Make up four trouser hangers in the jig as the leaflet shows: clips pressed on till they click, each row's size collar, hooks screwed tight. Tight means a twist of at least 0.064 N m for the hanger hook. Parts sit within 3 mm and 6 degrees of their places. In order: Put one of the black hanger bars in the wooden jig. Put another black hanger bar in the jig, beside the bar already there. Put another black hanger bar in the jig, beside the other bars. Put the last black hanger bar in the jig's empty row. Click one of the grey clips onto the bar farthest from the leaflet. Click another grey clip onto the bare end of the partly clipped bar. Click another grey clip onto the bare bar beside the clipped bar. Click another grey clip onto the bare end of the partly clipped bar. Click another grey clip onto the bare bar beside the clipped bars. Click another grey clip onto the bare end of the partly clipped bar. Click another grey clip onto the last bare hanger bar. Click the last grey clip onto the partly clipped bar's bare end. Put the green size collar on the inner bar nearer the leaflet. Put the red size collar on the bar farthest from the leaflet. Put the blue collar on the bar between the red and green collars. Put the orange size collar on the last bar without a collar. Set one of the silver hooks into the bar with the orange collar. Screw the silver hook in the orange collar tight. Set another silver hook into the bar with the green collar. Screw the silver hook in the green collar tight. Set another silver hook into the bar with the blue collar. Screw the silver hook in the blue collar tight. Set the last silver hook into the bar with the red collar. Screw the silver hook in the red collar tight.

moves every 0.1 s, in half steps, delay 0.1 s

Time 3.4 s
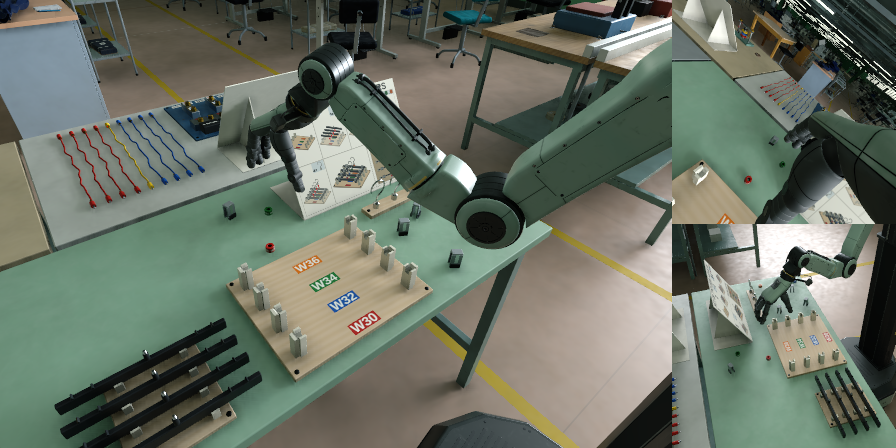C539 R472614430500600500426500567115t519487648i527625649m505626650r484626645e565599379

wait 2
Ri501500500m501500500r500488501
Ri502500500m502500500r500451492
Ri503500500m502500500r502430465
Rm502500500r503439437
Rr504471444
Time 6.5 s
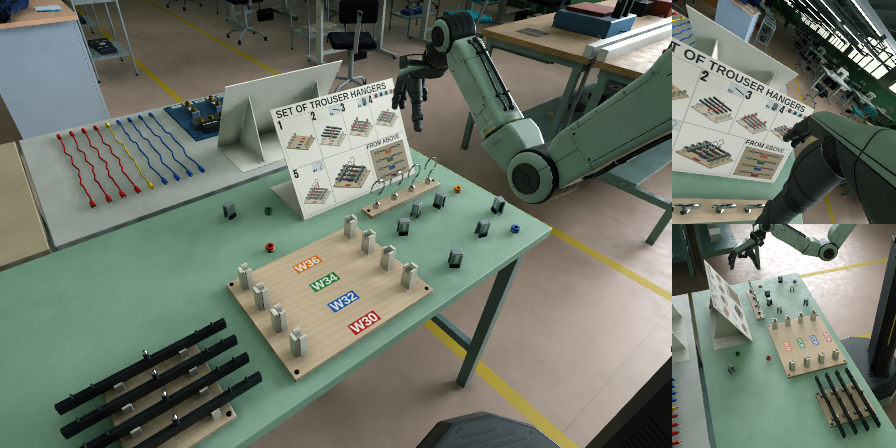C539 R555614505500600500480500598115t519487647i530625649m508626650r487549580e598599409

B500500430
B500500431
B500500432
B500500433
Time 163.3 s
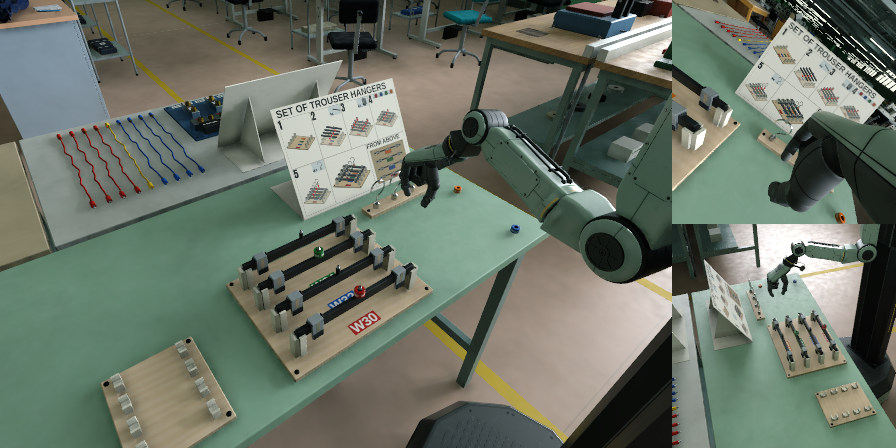C539 R558650463500600499439500579022t519527648i520585650m508552589r486548580e610599361

R609516522
R612514510
R614514502
R612514494
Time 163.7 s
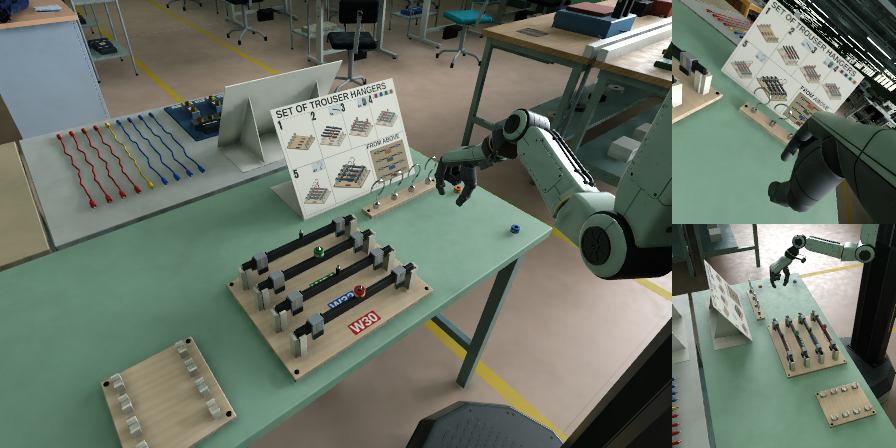C539 R582653468499600500439499580022t519527648i520585650m508552589r486548580e610599361

R610514488
R611512482
R611512476
R603510474
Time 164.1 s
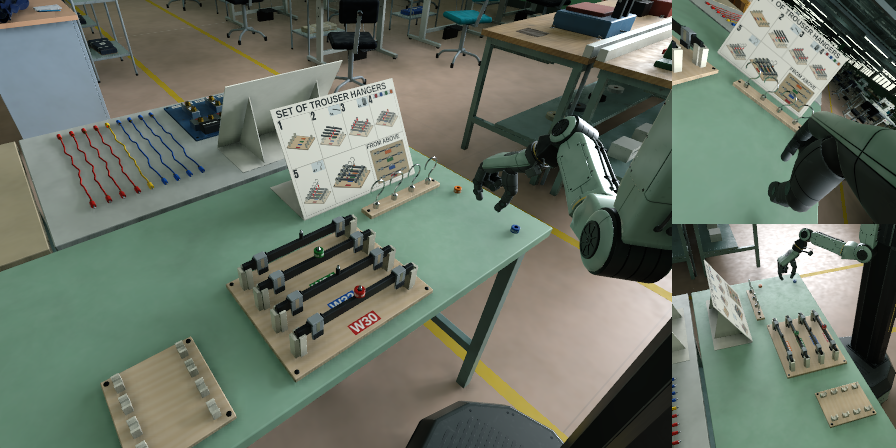C539 R607656466499600501439499580022t519527648i520585650m508552589r486548580e609599361

R593508473
R569506478
R543504486
R518502493
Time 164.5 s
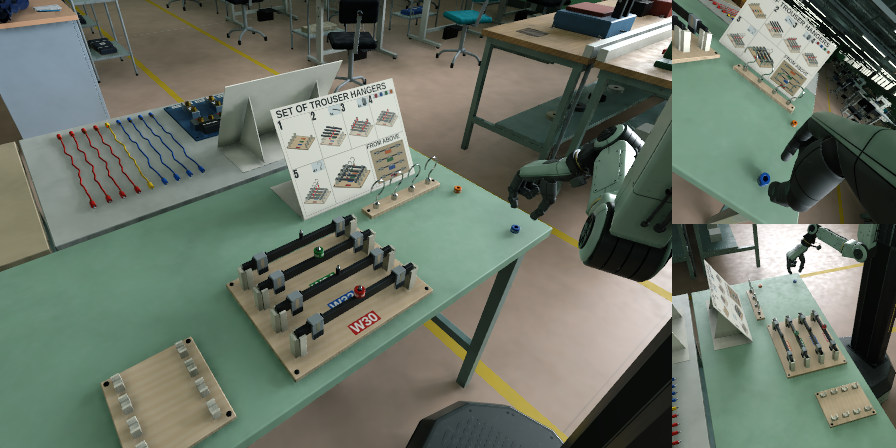C539 R628658460499600501440499580022t519527648i520585650m508552589r486548580e609599363

hold
hold
hold
hold
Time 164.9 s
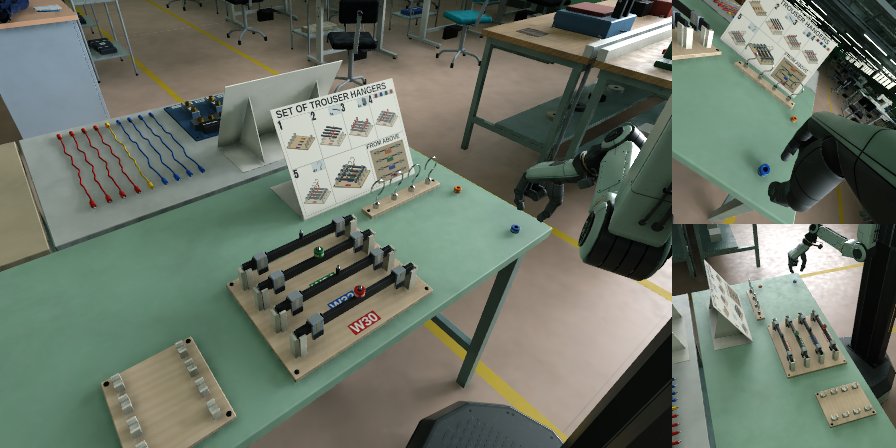C539 R630658459500600500440500580022t519527648i520585650m508552589r486548580e610599364

R486518507t500503500i500497500
R472540513500502500500t500504500i500495500
R476554509t500504500
R488558504t500504500i501495500
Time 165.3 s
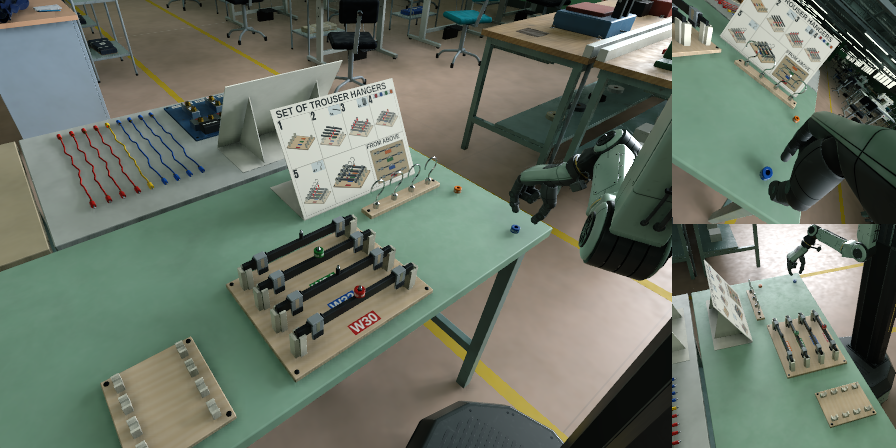C539 R627662461500600500440500580019t519529648i520583650m508552589r486548580e610599364

R496546500t500503500i501495500
R500530500t500503500i501495500
R500512500t500503500i500495500
Rt500504500i500495500
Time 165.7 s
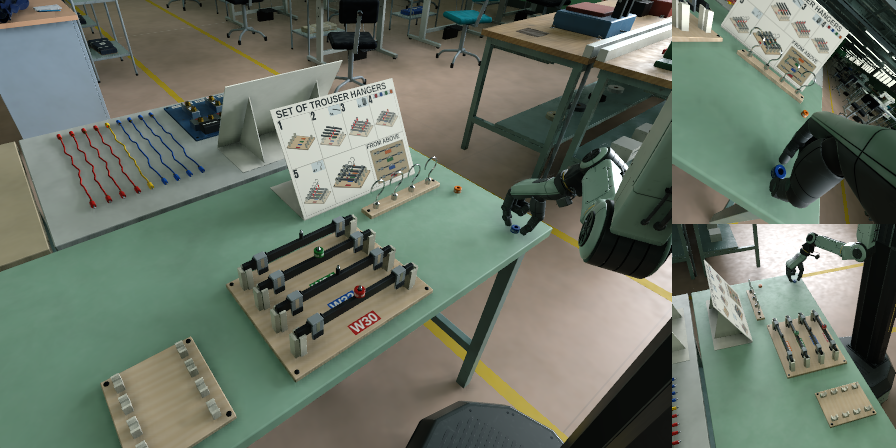C539 R625673461500600500440500580012t520534648i521576650m508553589r486548580e610599364

R500500500i500495500
Rt500504500i501495500
Rt500501500i500497499
Rt500505499i501494498m500500498r500500498
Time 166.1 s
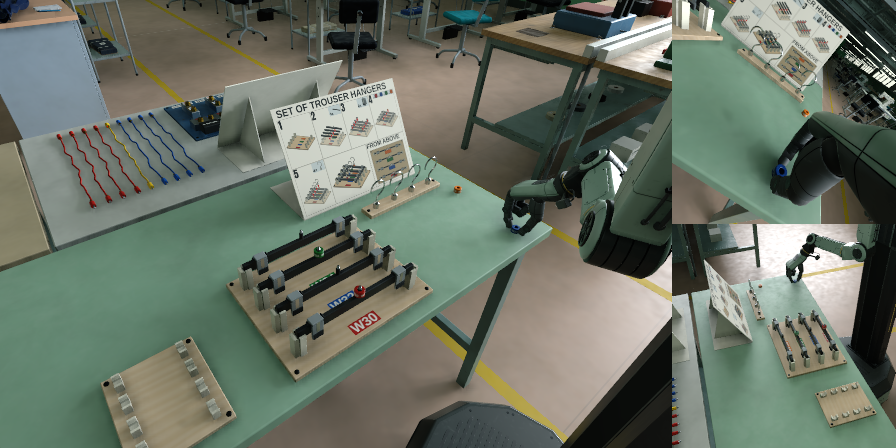C539 R625673461500600500440500580008t520536649i521573651m508553589r486548580e610599364

Rt501509498i501491497m501500496r500500496
Rt501510497
Rt501511497i502490497m500500496r500500496
Rm500500496r500500497
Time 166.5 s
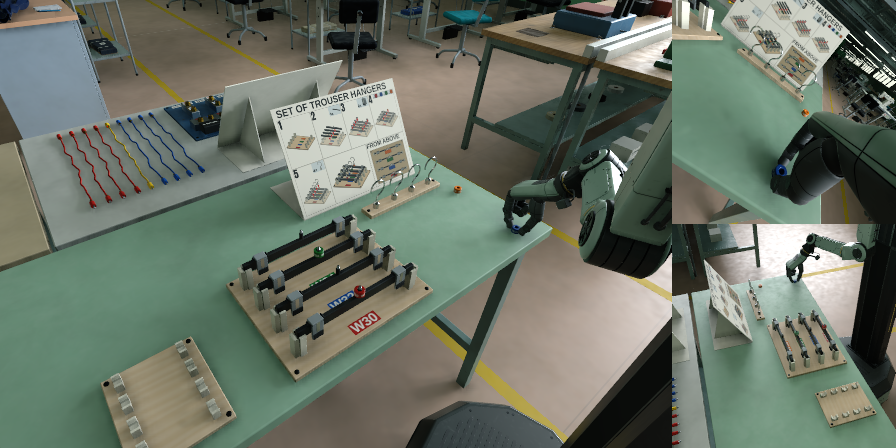C539 R625673461500600500440500580007t520537649i521571650m508553586r486548576e610599364

Rm500500496r500500497
Rm500500496r500501497
R500496500
R498478500m500500496r500501497
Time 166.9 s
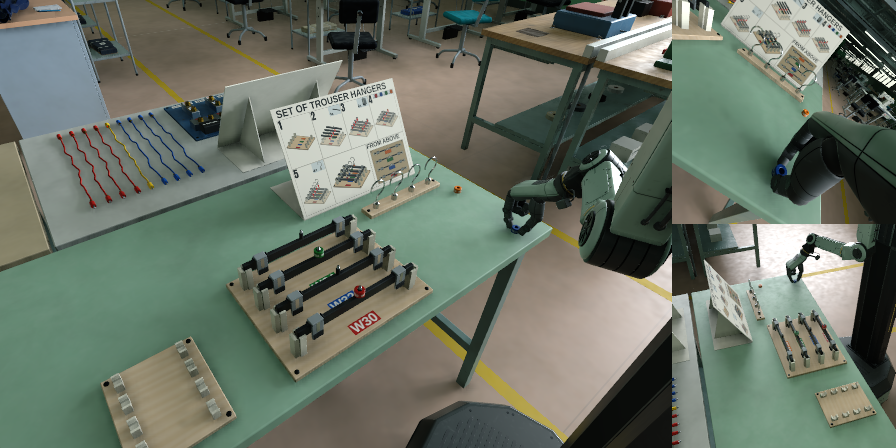C539 R625673461500600500440500580006t520537648i522571650m508553581r486548573e610599364

R490458502
R462454505m500500497r500501497
R430456508m500501498
R404460509
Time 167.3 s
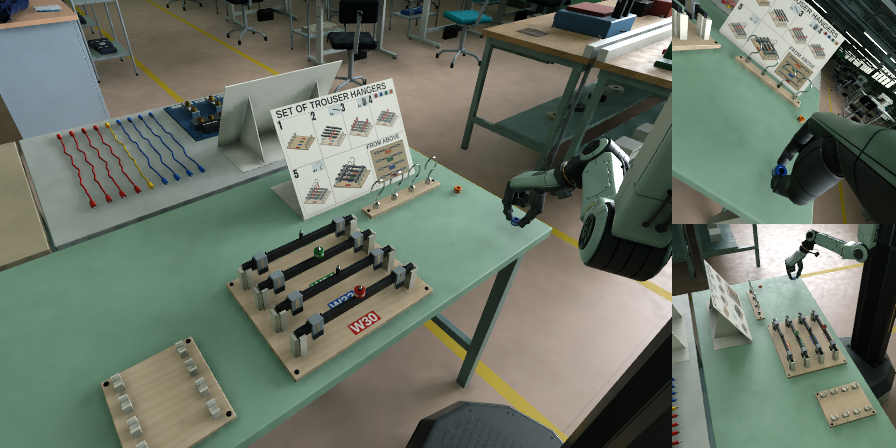C539 R620664462501600500440500580006t519537648i522571650m508553577r486550569e609599361

R390464508500500502500m500501499r500502499
R386468502
R386470498
R388474492
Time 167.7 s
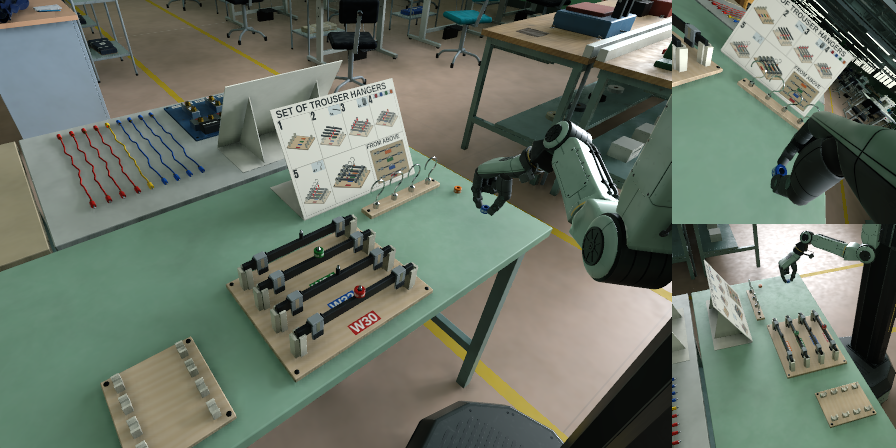C539 R595656463501600500440501580007t519537648i522571650m508554576r486552567e609599356

R390476484
R393478478
R395478472
R399478466
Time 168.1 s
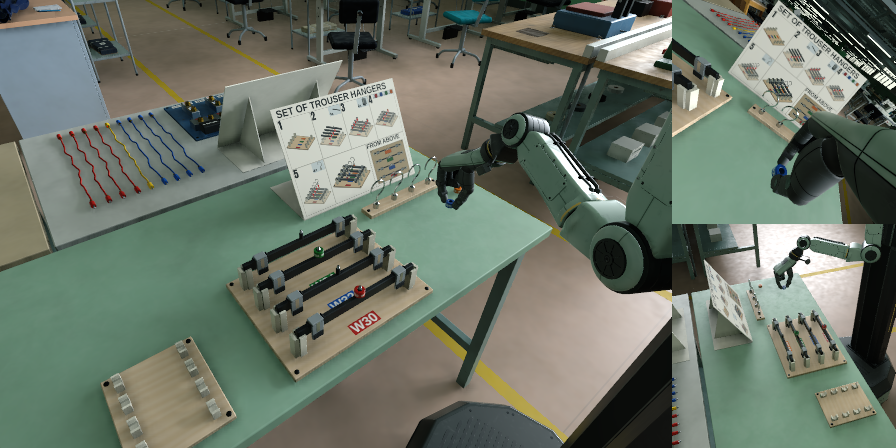C539 R571651459501600500440501580007t519537648i522571650m508554576r486552567e612599354

R401480460
R404482455
R406484449
R410484441t502510498i501490497
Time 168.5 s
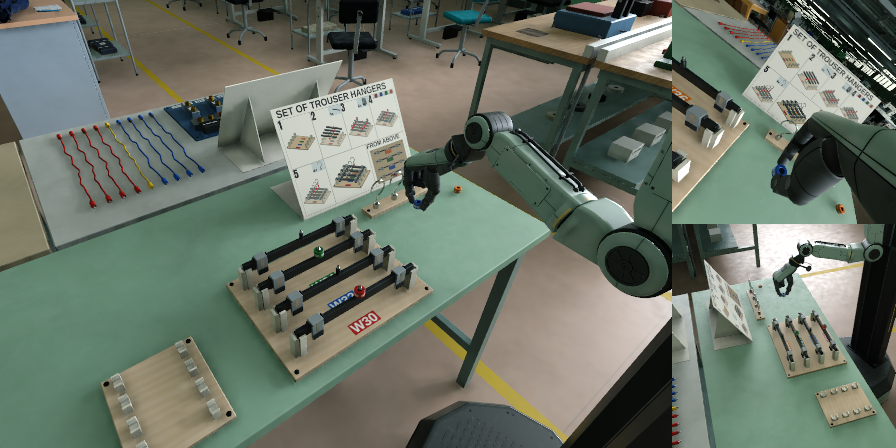C539 R552647452501600500441500580007t519537648i522571650m508554576r486552567e614599355

R414484437
R420486431
R423488425
R425488421
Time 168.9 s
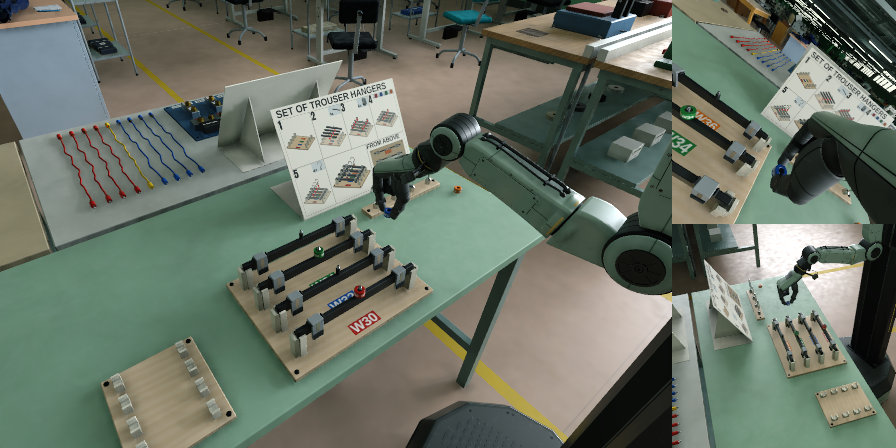C539 R533644438500600500441500580007t520537649i521571650m508554576r486552567e616599357

R429490417
R433492412
R439496410
R445502410
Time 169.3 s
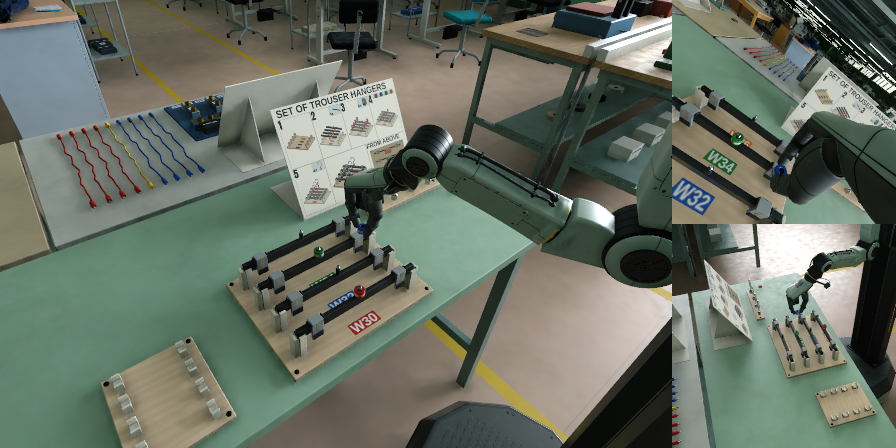C539 R517641419500600501441499580007t520537649i521571650m508554576r486552567e615599361

R451508416
R468516443
R483520469
R494514488
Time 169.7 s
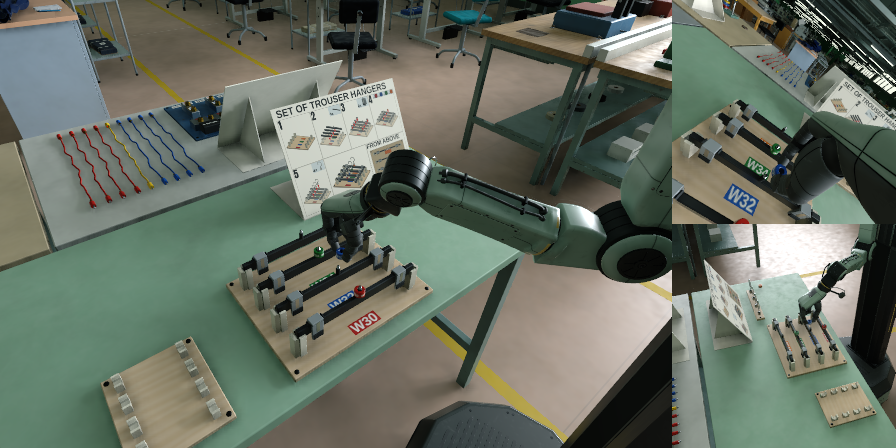C539 R506644401500600501441499580007t520537649i521571650m508554576r486552567e611599363

hold
hold
hold
hold
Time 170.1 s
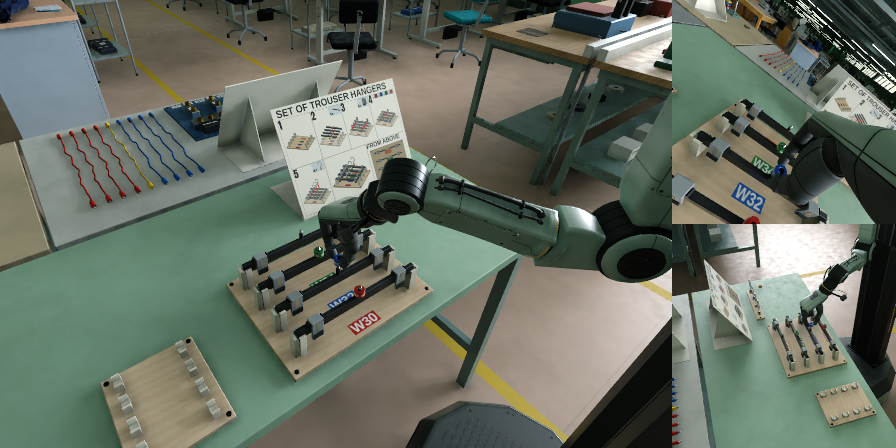C539 R506645400500600500440500580007t520537649i521571650m508554576r486552567e611599363

R498512502500498500500
R498526502
R498528502
R500524500
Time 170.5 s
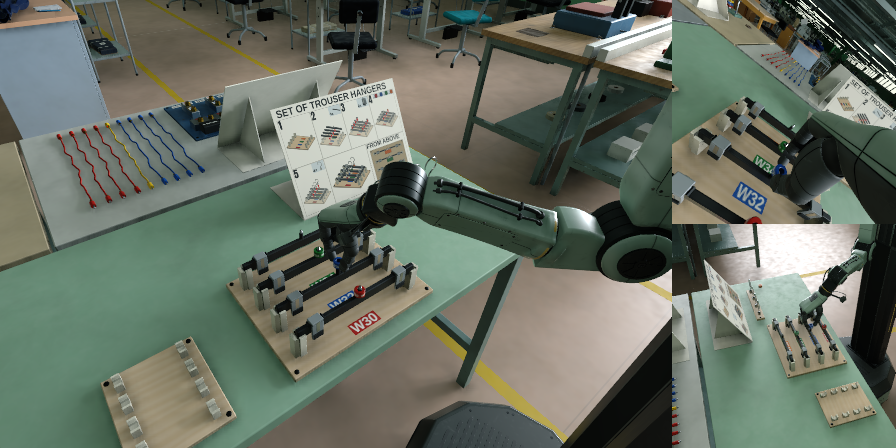C539 R505647400500600500440500580007t520537649i521571650m508554576r486552567e611599363

R500520500500500500500
R502520500
R500512500
hold
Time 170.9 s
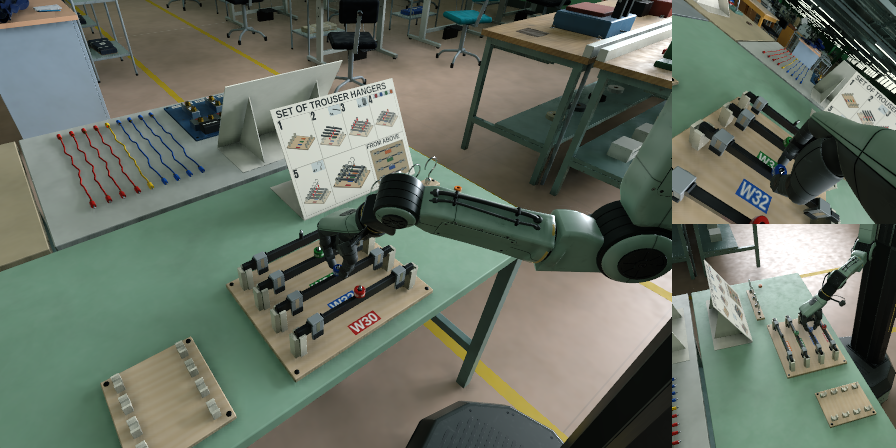C539 R505652401500600500440500580007t520537649i521571650m508554576r486552567e612599363

hold
Rt501508498i501492498
R500498500t500503499i500497499
Rt500499500i500501500
hold
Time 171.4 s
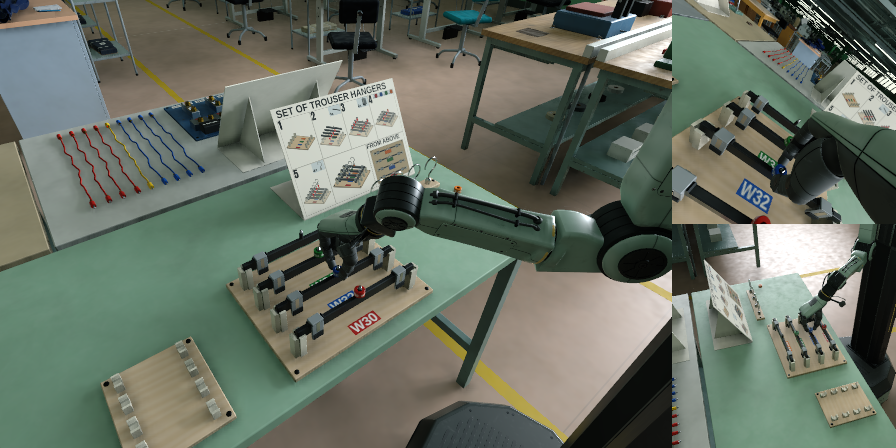C539 R505653401500600500440500580008t520537649i521572650m508554576r486552567e612599363

R500498500t500499500i500501500
R500492500t500499500
R500474500t500497500i499503500
R502456504t500494500i499509499m500499503r500498503
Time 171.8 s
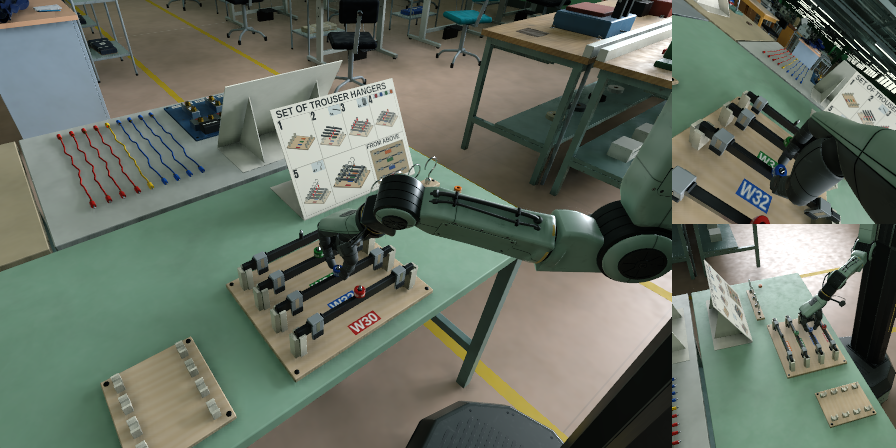C539 R505652401500600500440500580010t520535649i521574650m508554576r486552567e612599363

R511456522t500491500i499511500m500499504r500497507
R522468547t500494500m500499509r500497508
R535484573t500498500i499504500m500500505r500498508
R547496592m500500507
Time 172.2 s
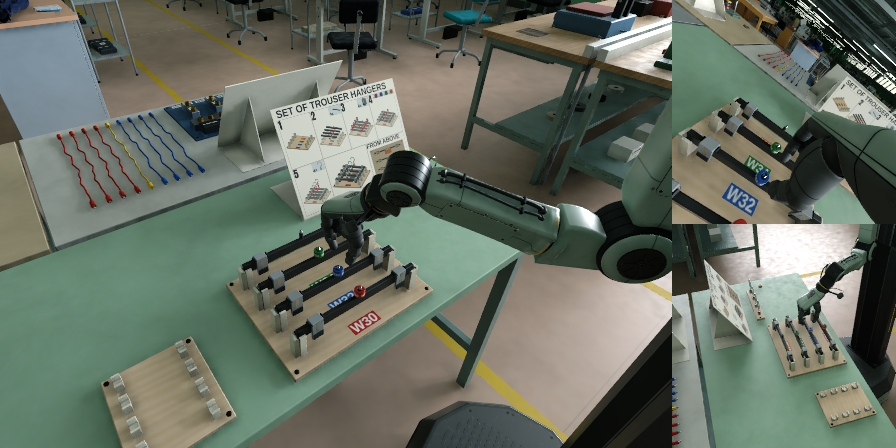C539 R508643406500600500440500580022t520527649i520584650m508553581r486549574e612599363

R557506598m500499505r500500504
R559508598
R561510596m500500503
R563512596
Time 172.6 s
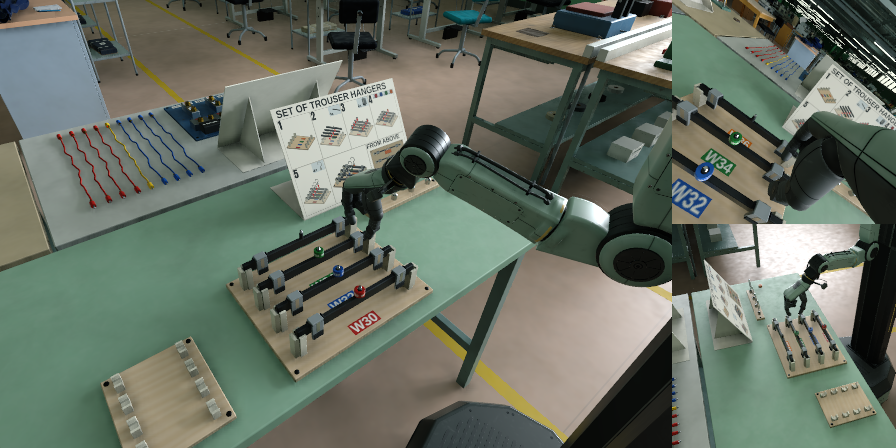C539 R520644427500600499439501580022t520528649i520585650m508552588r486548579e614599361

R567514594
R569514595
R575516595
R581518595
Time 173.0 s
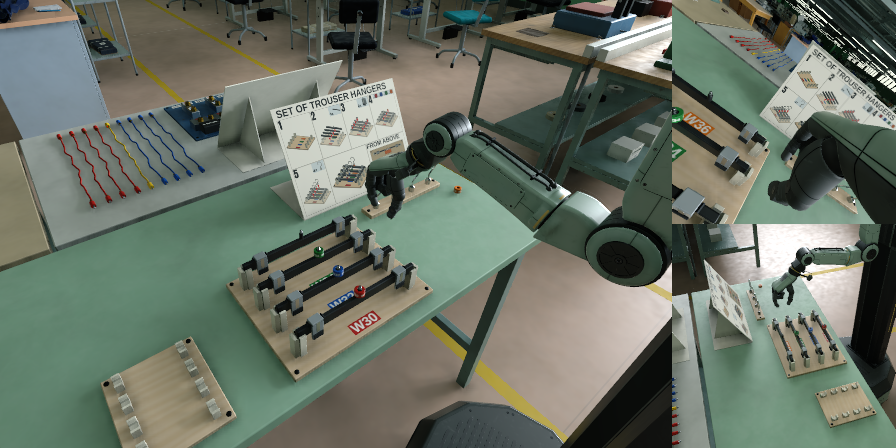C539 R534647448500600499439501579022t520528649i520585650m508552589r486548580e611599362

R585518593
R587518591
R589518587
R591518585
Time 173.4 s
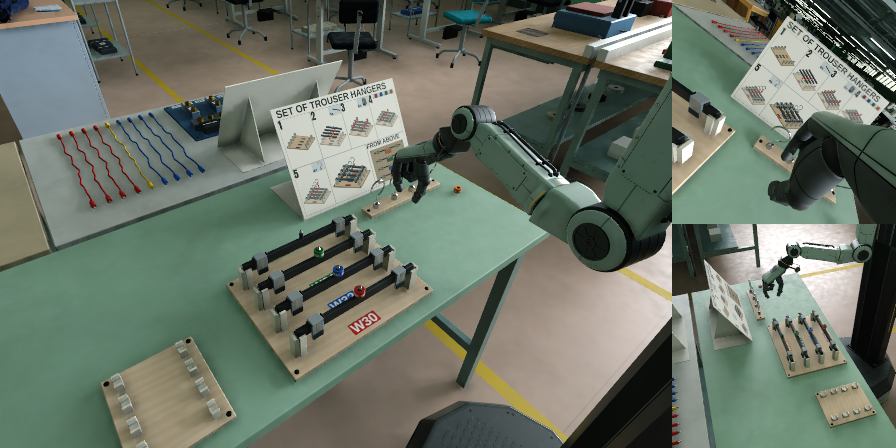C539 R553651468499600499439500579022t520528649i520585650m508552589r486548580e608599368

R593516583
R597516580
R599516576
R601514574
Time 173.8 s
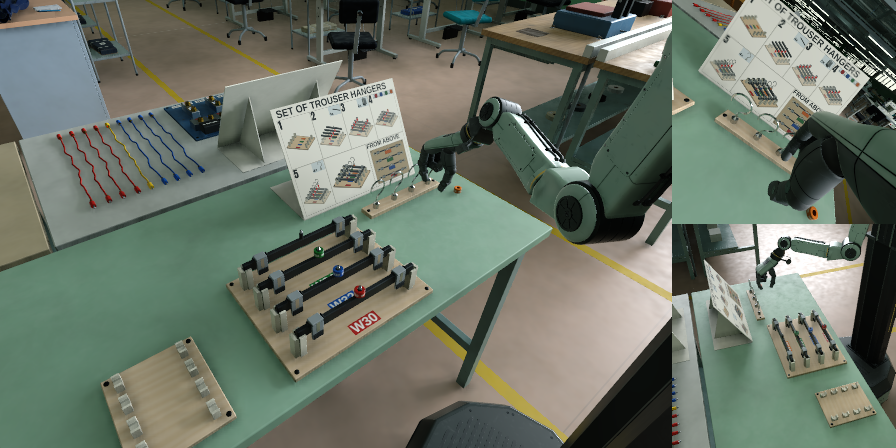C539 R574654487499600499439500580022t520528649i520585650m508552589r486548580e607598381

R598512568
R590512559
R569508542
R543502526
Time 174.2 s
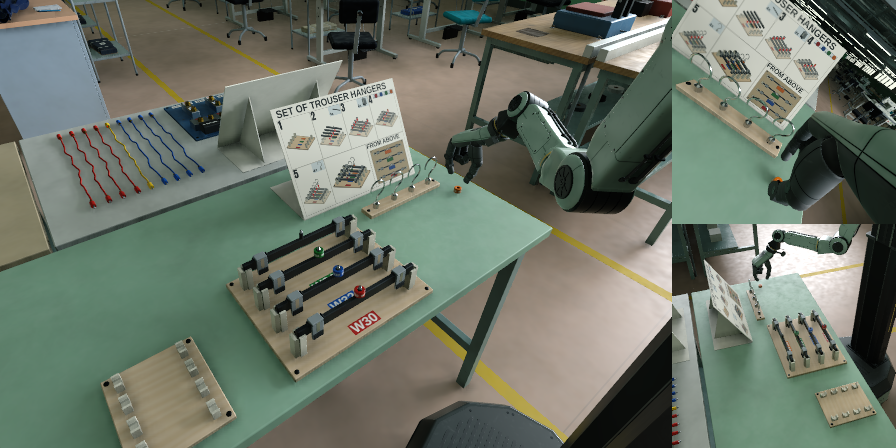C539 R595658502499600499439500580022t520528649i520585650m508552589r486548580e612594396

R520500511
hold
hold
hold
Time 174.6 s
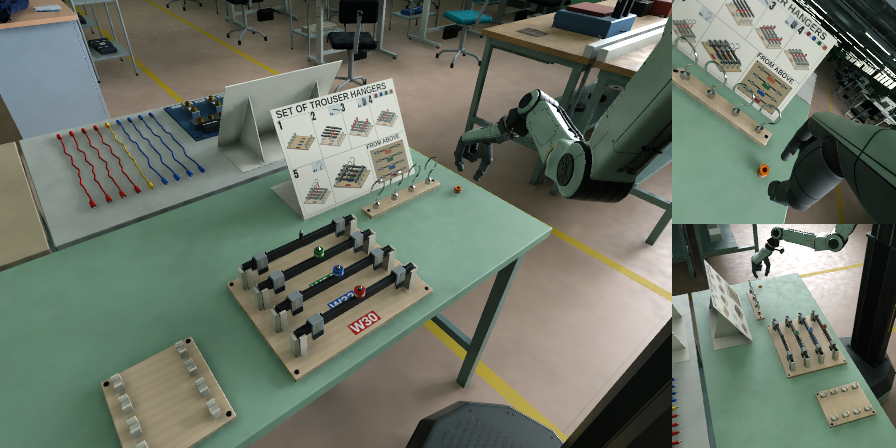C539 R602658506500600500440500580022t520528649i520585650m508552589r486548580e614593400

hold
R484520505t500502500i500498500
R472540509t500505500i501495500
R478554505
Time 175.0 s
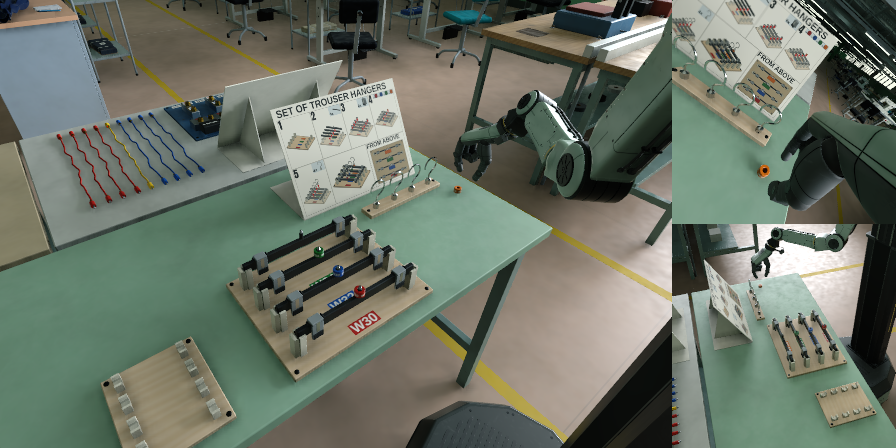C539 R599661506500600500440500580021t520529649i520584650m508552589r486548580e613592401

R490558502t500505500i501495500
R496546500t499504500i500495500
R500528500t499504500
R500512500t500504500i500495500
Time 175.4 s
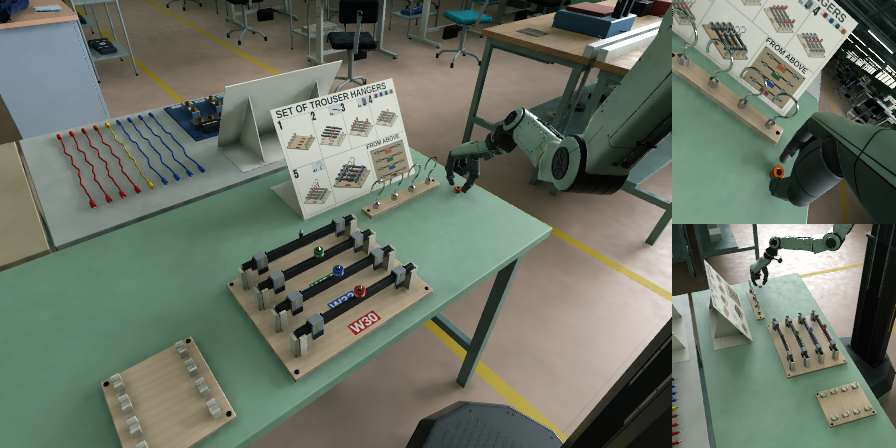C539 R597671507500600499439501580013t520534649i521579650m508552589r486548580e613591404

R500504498t500504500i500495500
Rt500505500i500495500
Rt500502499i500498499
Rt501506498i501494498m500500498r500500498
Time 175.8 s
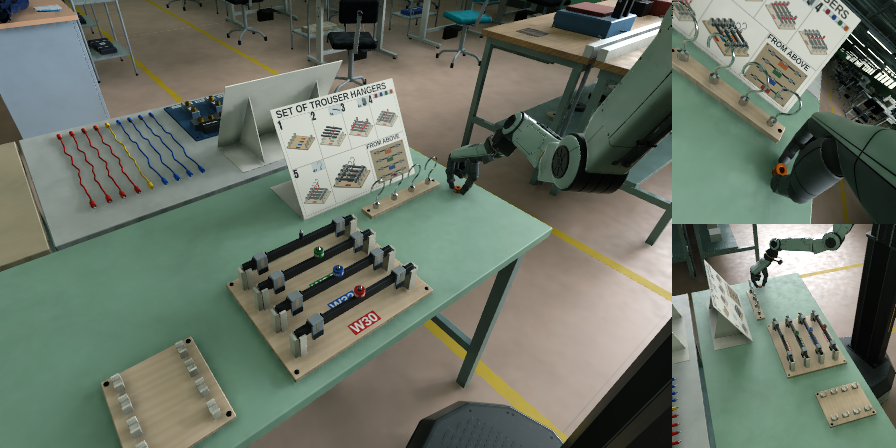C539 R597673507500600500440500580008t519537649i521575651m508552589r486548580e613591404

Rt501509497i502490497m500499496r500500496
Rt501510497
Rm500500496r500500496
Rt501508498i501492498m500500496r500500497
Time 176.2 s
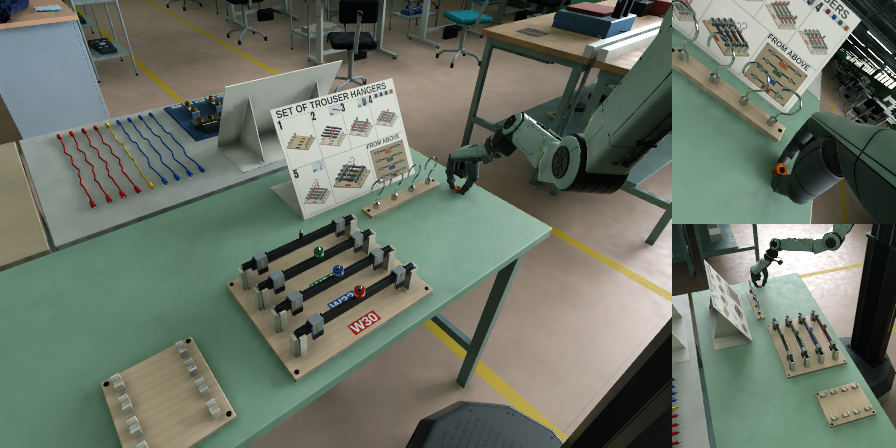C539 R597673507500600500440500580006t519538648i521574650m508552586r487548576e613591404

Rt501505499i500495499m500500496r500500497
R500496500t501504499i500496499m500500496r500501497
R500480500
R496460498m500501498r500501498
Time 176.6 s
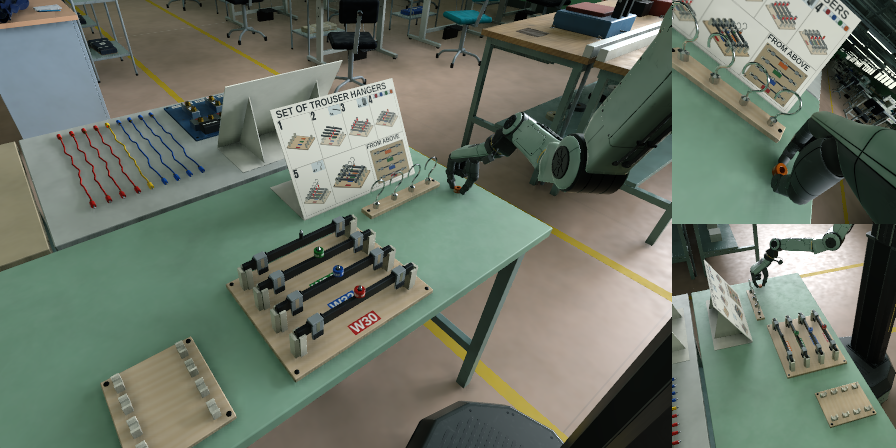C539 R597673507500600500440500580006t519538648i521575650m509552582r487549573e613591404

R480440487m500501500r500501500
R463430475
R441432458t501506499i501494498r500501500
R422440445t501507499i501493498m500500498r500501498
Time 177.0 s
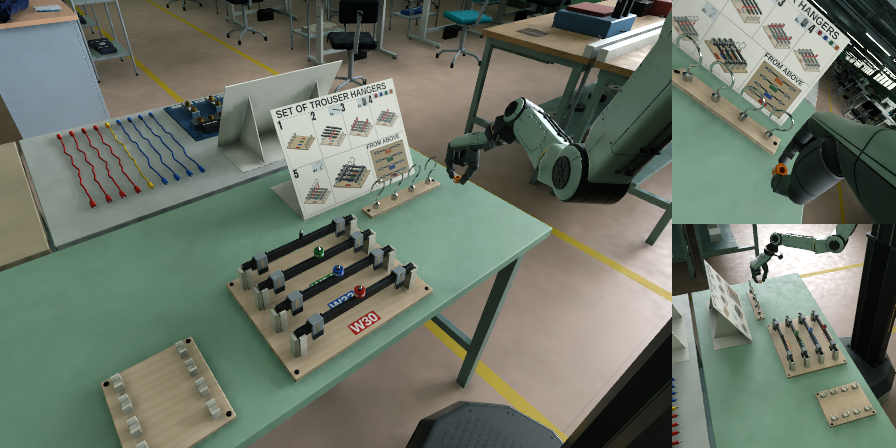C539 R593661504500600500440500580007t519538648i521575650m509553580r486550571e611594397

R410452437t501508498i501492498m500500497r500501497
R404462435t502509498i501492498
R402468432t502510497i501490497m500501498r500500498
R402472430m500501498
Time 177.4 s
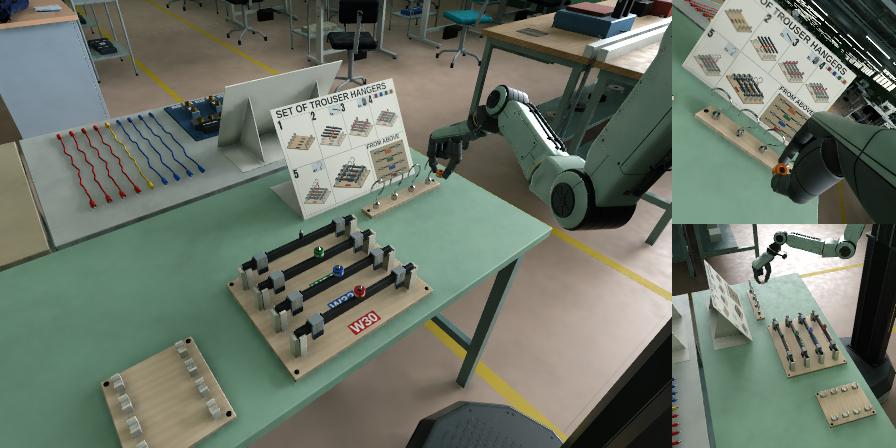C539 R574649491501600501440500580007t519538649i521574650m509553578r486551569e607597384

R402476430
R402480430r500501499
R402482430
R402484430
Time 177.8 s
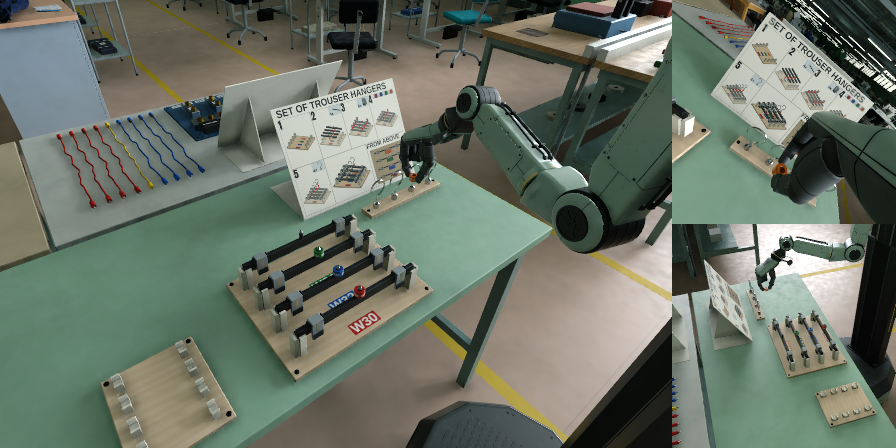C539 R552644476501600500440500580007t520538648i521574650m509554576r486551568e605599375

R400486430
R400490430
R402492430
R402492430
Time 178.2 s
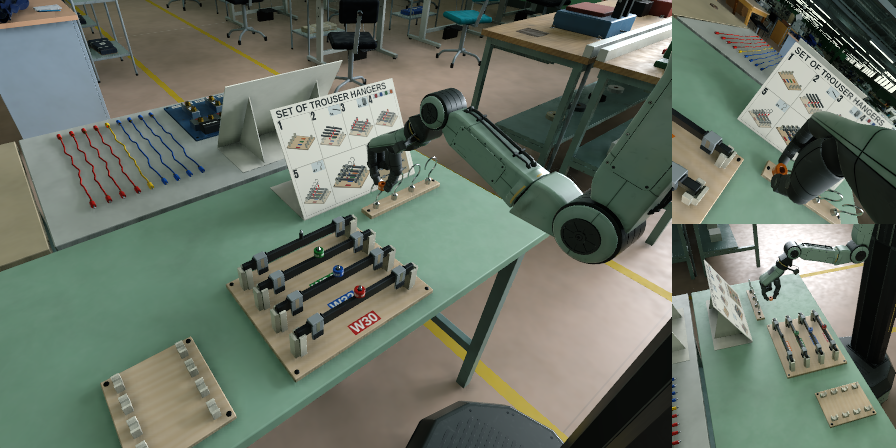C539 R530641460501600500440500580007t520538648i521574650m509554576r486552567e603599371

R400494430
R400496430
R402502430
R402504432
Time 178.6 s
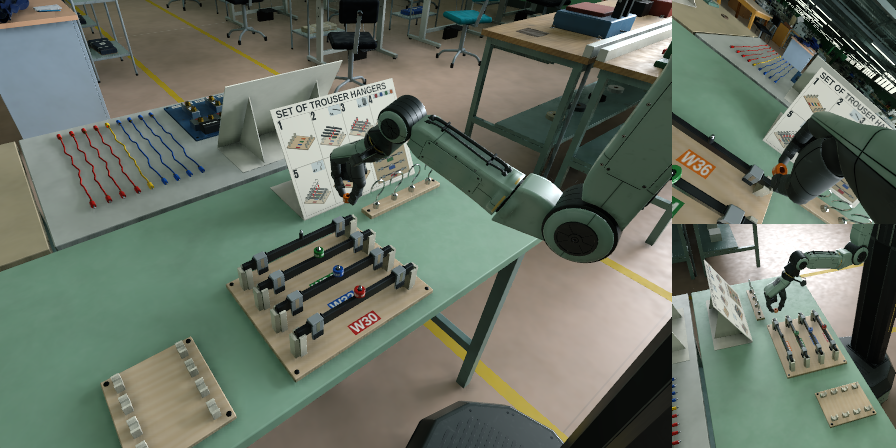C539 R506639443501600500440500580007t520538648i521574650m509554576r486552567e595598373

R408510437
R420514443
R447520462
R475522483
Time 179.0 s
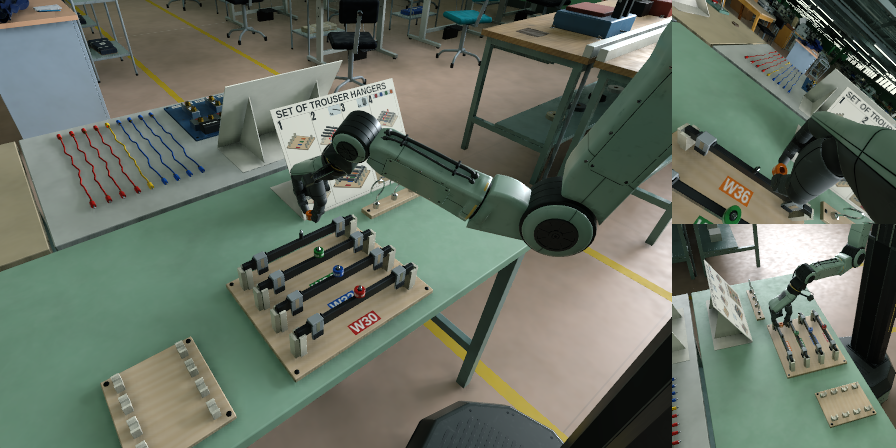C539 R488642430501600500440500580007t520538648i521574650m509554576r486552567e587596374

R494516494
Rt501508498i501492498
Rt501505499i501495499r500499501
Rt501504499i501496499m500499502r500499502
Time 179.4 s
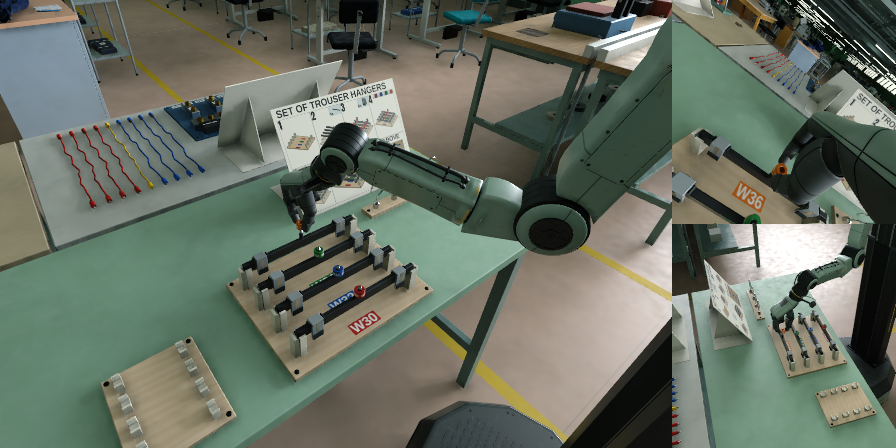C539 R485645428500600500440500580007t520538648i521574650m509554576r486552567e586596373

Rm499499503r500499503
Ri500496499m499499504r500499503
hold
hold
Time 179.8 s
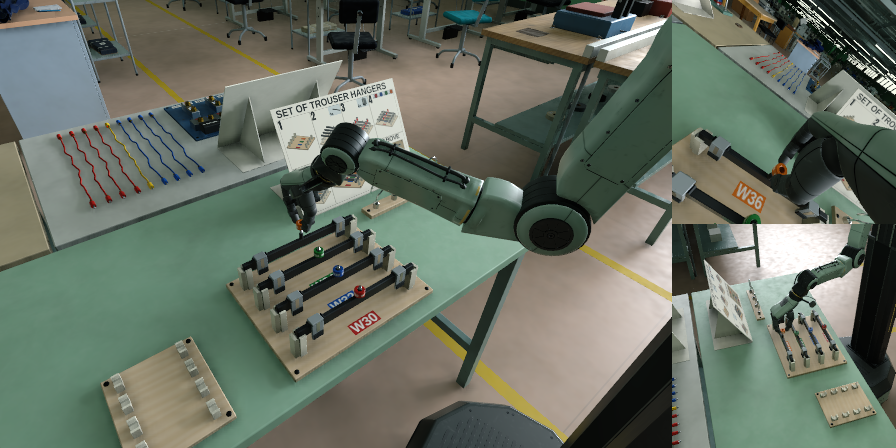C539 R485645428500600500440500580007t520538648i521575650m508553579r486551570e586596373

R498512502
R496526504
R498528504
R500524502
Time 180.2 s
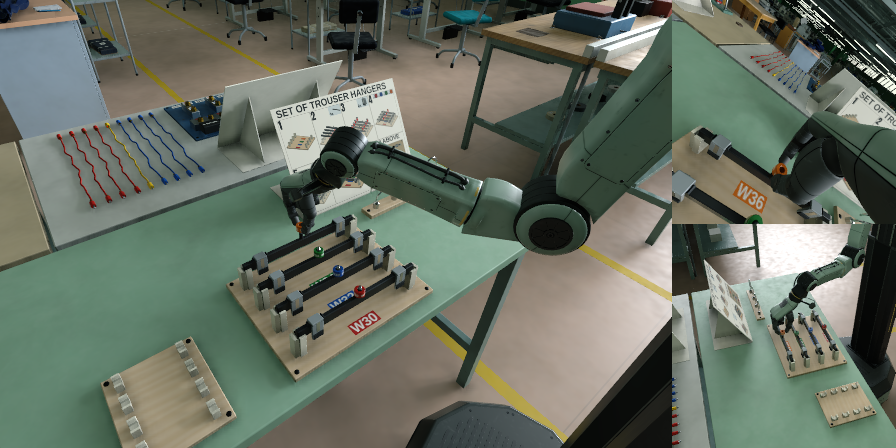C539 R484648428500600500440500580007t520538648i521575650m508553580r487550571e585596374

R502522500
R502520498
R500512500
hold
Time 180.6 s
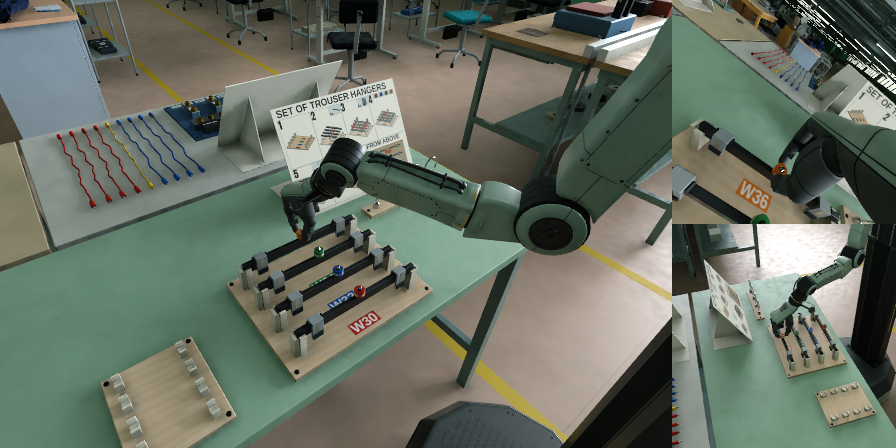C539 R485653428500600500440500580007t520538648i521575650m508553580r487550571e586596374

R500500500
hold
Rt500503499i500496499m500500501r500500501
Rt500501500i500499500m500500501r500500501
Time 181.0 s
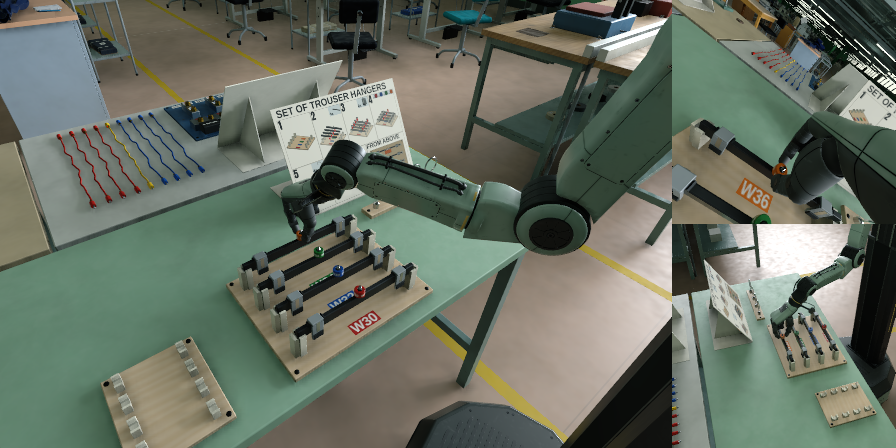C539 R484653428500600500440500580007t520538648i521575650m508553580r487550571e586596373

R500498500t500499500i500501500m500500499r500500499
Rm500500499r500500499
Rt500499500i500501500
R500498500t500499500
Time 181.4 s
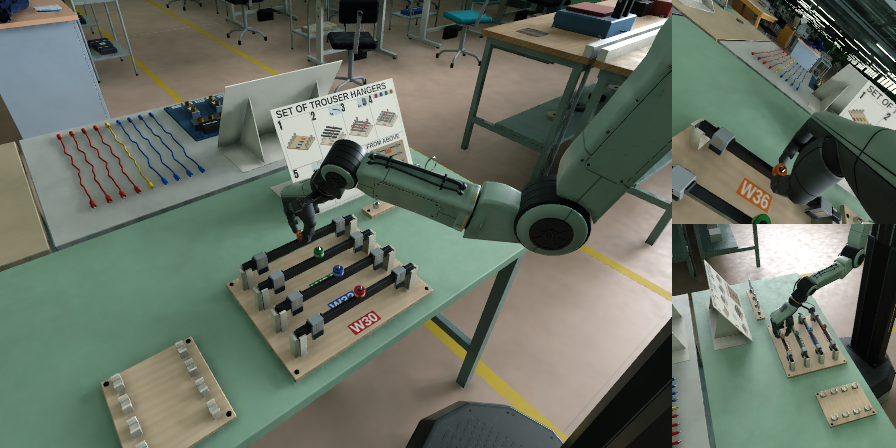C539 R484653428500600500440500580009t520536649i521576650m508553580r487550571e586596373

R500492500t500497500i499503500
R500476500t500494500i499507500m500500503r500499503
R500460502t500490500i499510500m500501504r500499506
R506458506t500489500i499511500m500501505r500499506
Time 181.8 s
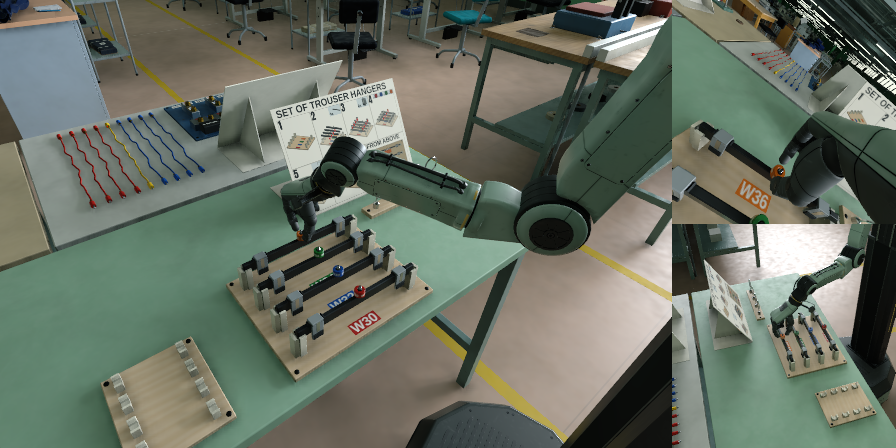C539 R484650428500600500440500580013t519534649i520579650m508553580r487550571e586596373

R512468510t500488500i499511500m500501504r500499505
R510484508t500490500i499510500r500499503
Rm500500503r500500502
Rr500500502
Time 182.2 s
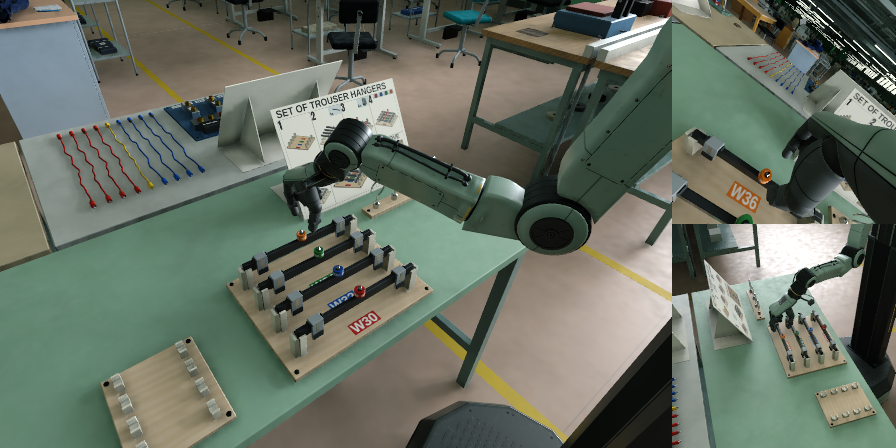C539 R486643430500600500440500580034t519520649i519593650m508554585r487548578e586596374

Rm500499504r500500501
Ri501500500
Rt500496501i501504501m500499507r500500501
Rt500488501i503513501m499503523r500498515
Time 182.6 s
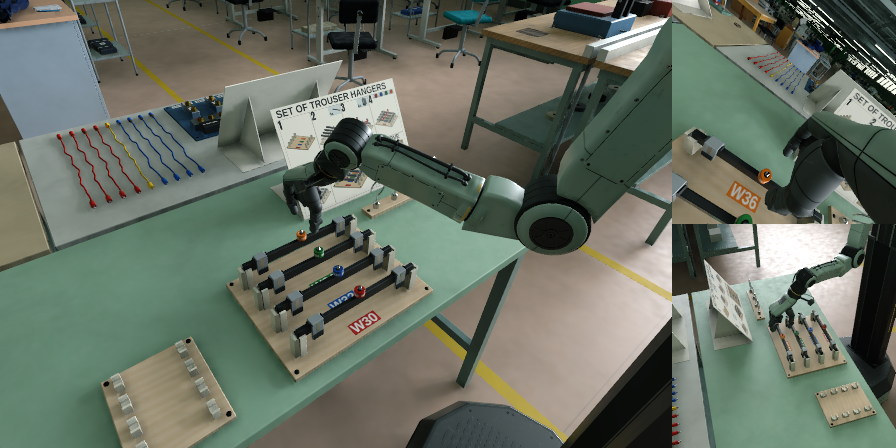C539 R486644430500600500440500580039t519517649i519596650m508553589r487548580e586596374

R500498500t500479501i505523500m498527549r498513546
Rt501477499i506524498m497564553r497546563
Rt500482497i505515497m499561535r496575548
Ri503507499m500542511r499565520
